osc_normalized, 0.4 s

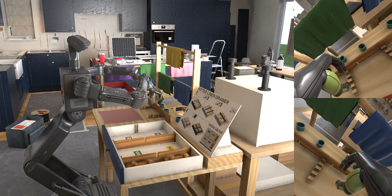R 591 -3 142, -1 0 -100, 100 -7 -1, 34, tips 15 22 124, 24 71 125, 7 72 125, -10 40 66, -21 39 59. L 606 245 140, -1 0 -100, -100 7 1, 34, tips 15 -22 124, 24 -71 125, 6 -72 125, -10 -40 66, -22 -39 60. Base. Camera -164 -1680 717, 36 89 -28, 93 -38 0

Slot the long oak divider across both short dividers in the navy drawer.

[0.237, 0.217, -0.071, 0.000, 0.000, 0.000, 0.29, 0.000, 0.000, 0.000, 0.000, 0.000, 0.000, 0.000, 0.000, 0.000, 0.000, 0.000, 0.000, 0.000, 0.000, 0.000, 0.243, 0.219, -0.068, 0.000, 0.000, 0.000, 0.28, 0.000, 0.000, 0.000, 0.000, 0.000, 0.000, 0.000, 0.000, 0.000, 0.000, 0.000, 0.000, 0.000, 0.000, 0.000, 0.000, 0.000, 0.000]
